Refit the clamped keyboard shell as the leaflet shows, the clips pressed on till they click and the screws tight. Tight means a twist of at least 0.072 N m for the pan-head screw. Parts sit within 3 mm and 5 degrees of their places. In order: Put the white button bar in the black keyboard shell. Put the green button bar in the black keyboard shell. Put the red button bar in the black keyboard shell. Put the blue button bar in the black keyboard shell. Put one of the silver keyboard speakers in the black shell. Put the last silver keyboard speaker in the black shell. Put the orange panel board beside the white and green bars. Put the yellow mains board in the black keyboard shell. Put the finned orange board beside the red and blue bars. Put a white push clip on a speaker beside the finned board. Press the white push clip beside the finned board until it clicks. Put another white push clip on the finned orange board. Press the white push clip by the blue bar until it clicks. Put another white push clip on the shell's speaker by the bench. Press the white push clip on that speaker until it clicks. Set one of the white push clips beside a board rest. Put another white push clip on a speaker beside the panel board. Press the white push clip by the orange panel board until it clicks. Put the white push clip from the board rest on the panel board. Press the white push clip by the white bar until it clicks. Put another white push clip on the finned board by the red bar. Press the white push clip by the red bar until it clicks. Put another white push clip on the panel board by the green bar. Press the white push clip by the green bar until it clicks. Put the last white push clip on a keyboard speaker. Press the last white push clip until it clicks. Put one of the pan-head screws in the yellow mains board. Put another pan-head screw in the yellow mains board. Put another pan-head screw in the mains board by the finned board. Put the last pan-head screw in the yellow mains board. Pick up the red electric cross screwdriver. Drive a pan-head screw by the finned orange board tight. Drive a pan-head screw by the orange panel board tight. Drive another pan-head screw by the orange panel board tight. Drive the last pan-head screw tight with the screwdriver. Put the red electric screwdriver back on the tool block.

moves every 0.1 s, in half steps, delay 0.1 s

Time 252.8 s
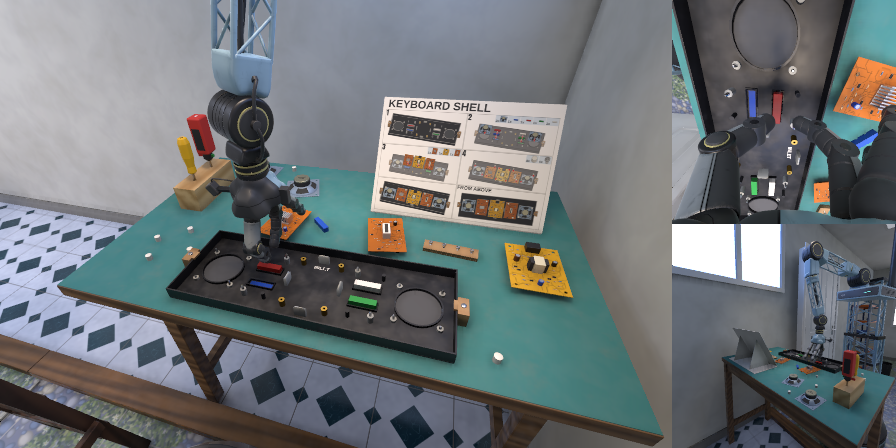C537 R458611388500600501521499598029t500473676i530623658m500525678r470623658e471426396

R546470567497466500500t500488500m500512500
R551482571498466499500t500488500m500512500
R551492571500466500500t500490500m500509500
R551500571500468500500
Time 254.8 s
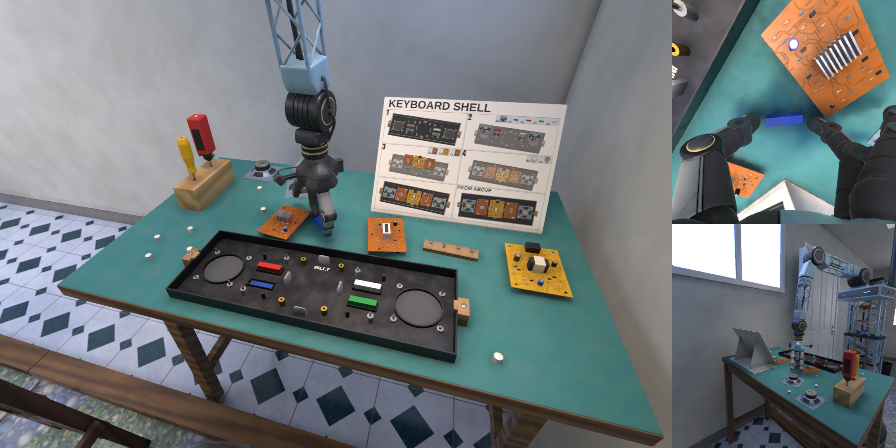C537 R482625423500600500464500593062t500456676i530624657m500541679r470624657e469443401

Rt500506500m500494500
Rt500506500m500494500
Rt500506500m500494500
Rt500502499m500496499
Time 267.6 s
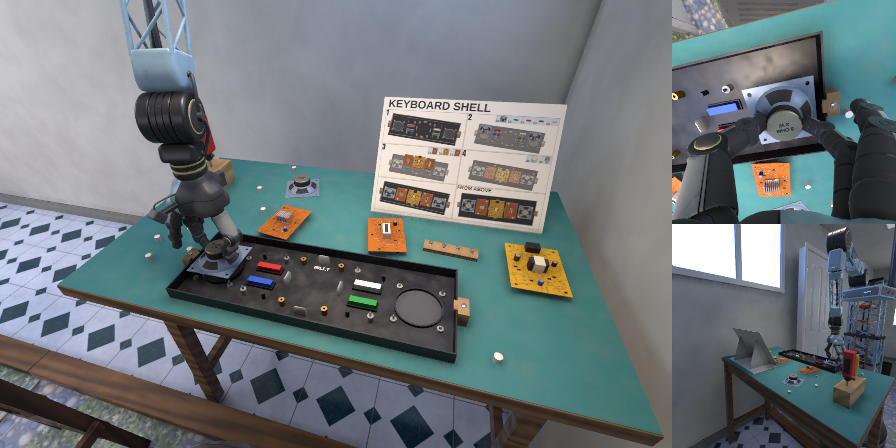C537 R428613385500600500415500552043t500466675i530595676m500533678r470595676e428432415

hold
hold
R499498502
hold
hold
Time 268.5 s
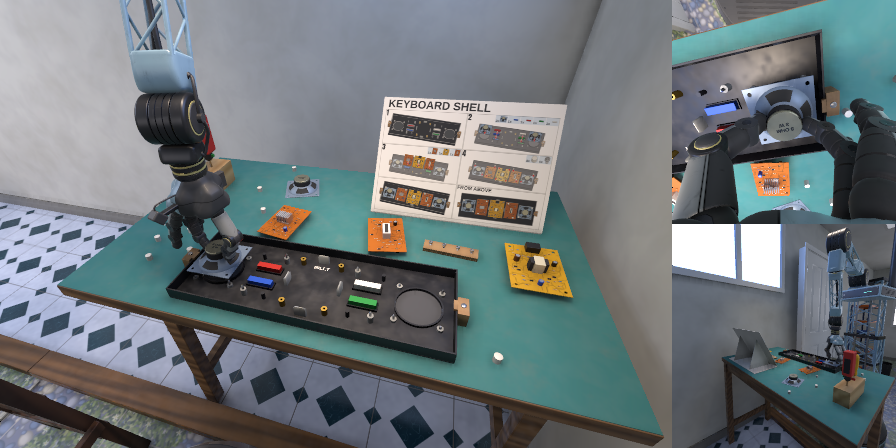C537 R428615385499600502414498552043t500466675i530595676m500533678r470595676e429434415

R501520498
R500518500
R499514502t500510498m500483496
R500510500t500503500m500494499
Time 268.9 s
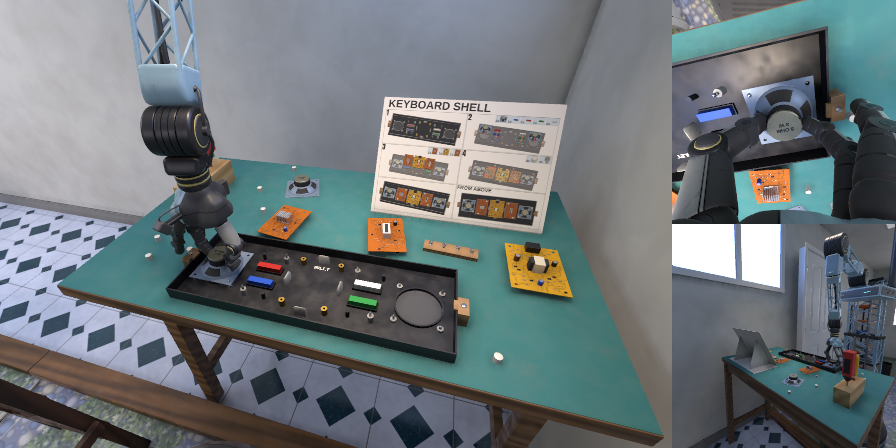C537 R428619385498600503415497552043t500466675i530595676m500533678r470595676e431439416

Rt500499500m500501500
R500500500
Rt500499500
Rt500499500m500501500
Rt500497500m500503500
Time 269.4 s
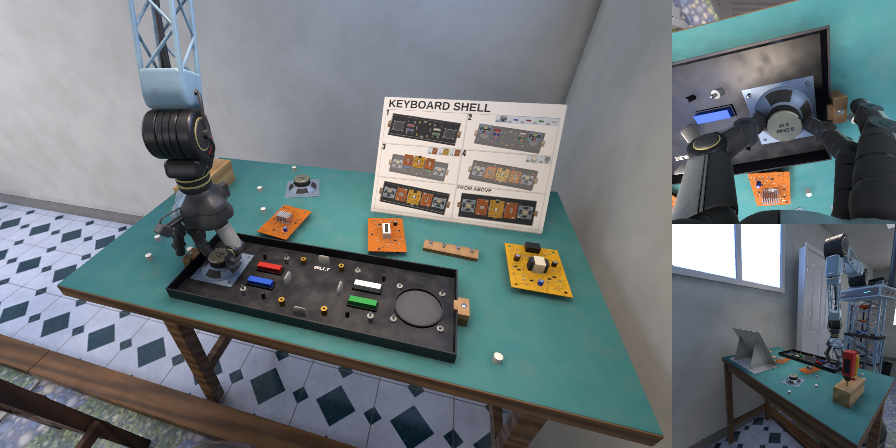C537 R428620385498600503415497552048t500464676i530595676m500535678r470595676e431439416

Rt500496500m500504500
Rm500503500
R500496500i500513493r500513493
R500478500i500517491r500517491
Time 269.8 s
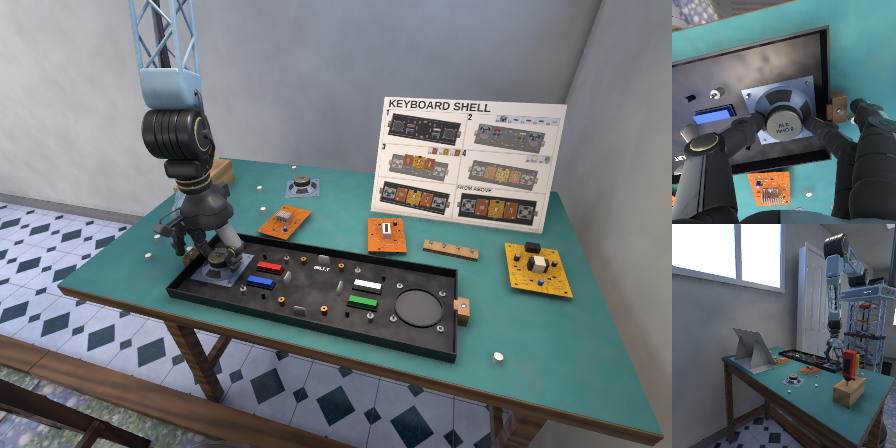C537 R428620386498600503415497552054t500460676i530598675m500538678r470597675e431439416

R503460503t500498500i500517490m500501500r500520488
R509446520t500497500i500516489m500503500r500516489
R520442545t500497500i500512490r500512490
R530450567500498500500i500510492r500508493
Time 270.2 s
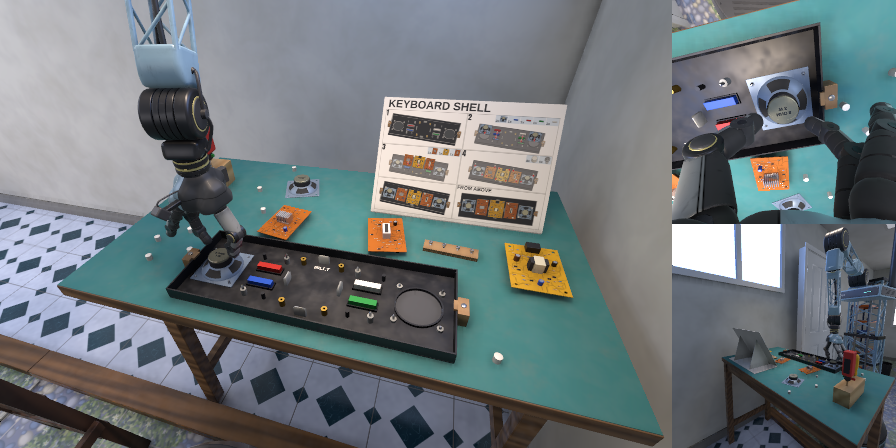C537 R430609390498600503414497552058t500458676i530620661m500540678r470619662e432426413

R538460583r500505496
R541470594498498499500i500505496
R542478597r500501499
R542486597498498499500
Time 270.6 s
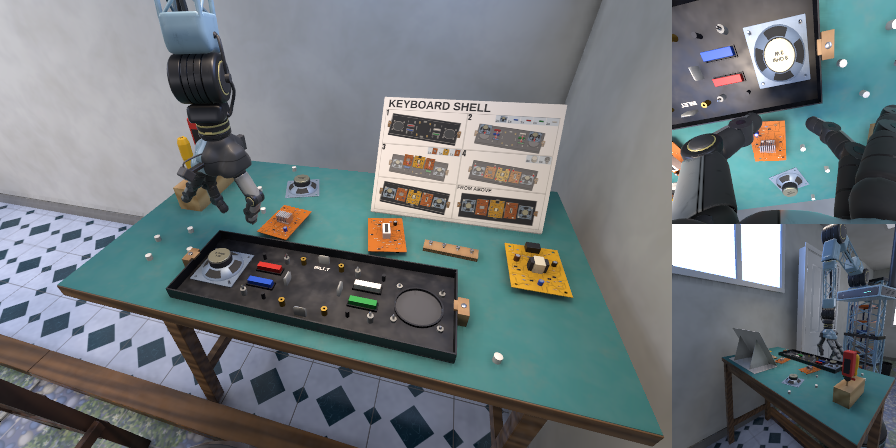C537 R438602410499600502414498550060t500457676i530623658m500541678r470625657e438417409

R542488597
R545492597500498500500i500502498r500504496
R543494595500496500500r500503497
R543498595
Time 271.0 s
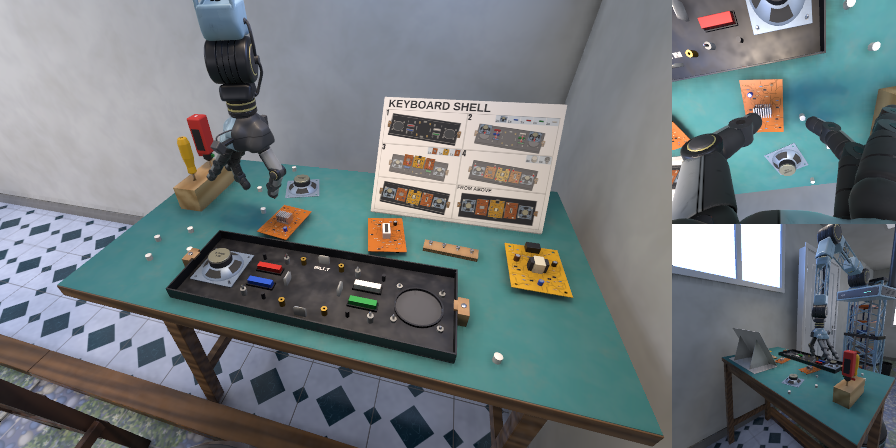C537 R448600431499600501413499549060t500457676i530623659m500541678r470621660e445418406

R540500598500498500500r500503497e520528501
R542504597498498499500r500503497e516538506
R539508597
R541516594501498498500r500503497
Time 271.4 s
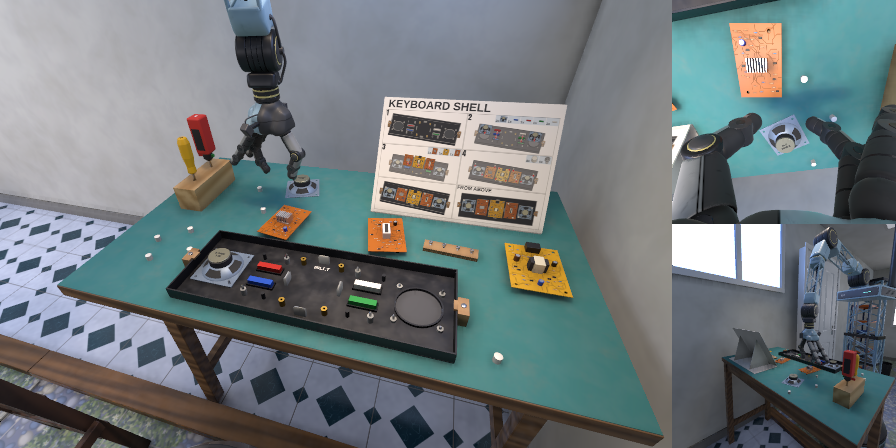C537 R457601453500600500412500547060t500457676i530623659m500541678r470619662e450426407

R541524591r500503497
R535538583r500503497
R529548568r500506494
R518550541
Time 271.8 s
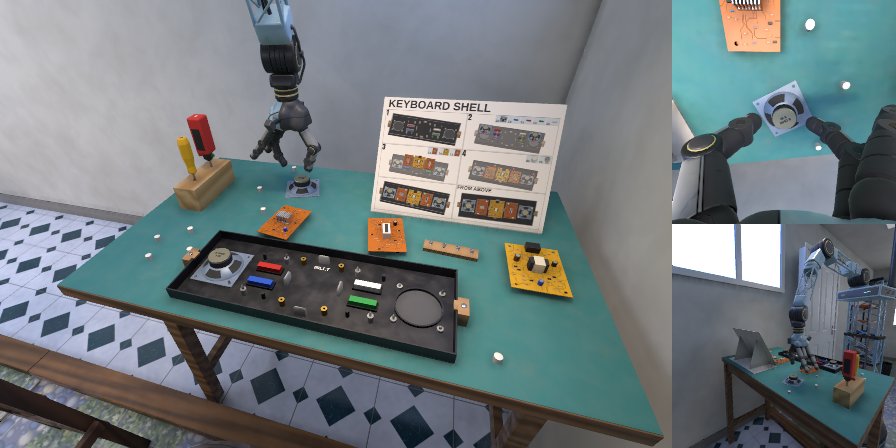C537 R464609471500600500412500547060t500457676i530623659m500541678r470618663e454442409

R509542518
R502526504
hold
hold
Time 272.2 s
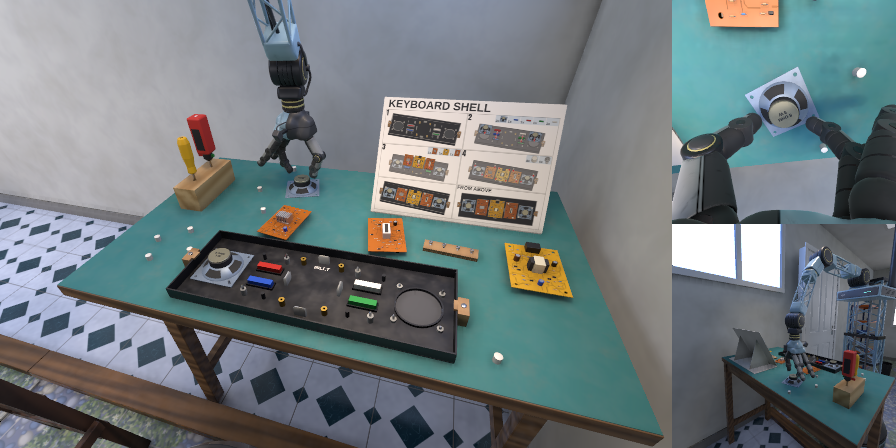C537 R466615473500600500412500547060t500457676i530623659m500541678r470619662e454449409

hold
hold
hold
R500500497
hold
